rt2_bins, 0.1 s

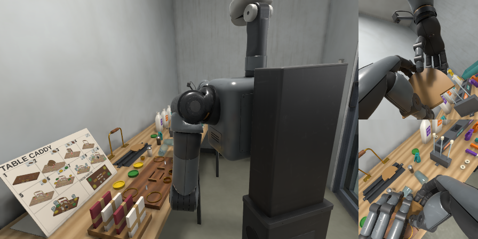R 569 105 262, -36 63 -69, 87 -3 -48, 29, tips 17 24 123, 26 70 125, 6 70 124, -15 70 121. L 556 142 240, 87 -4 -49, -49 13 -86, 85, tips 18 4 124, 28 -98 124, 6 -97 124, -17 -91 121. Base. Camera -465 385 545, 94 -23 -27, -25 -97 -6

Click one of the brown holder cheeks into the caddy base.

0 128 128 128 128 128 128 193 128 130 128 128 126 128 128 126 128 128 126 128 128 128 128 128 128 128 70 128 128 128 128 128 128 128 128 128 128 128 128 128 128 128
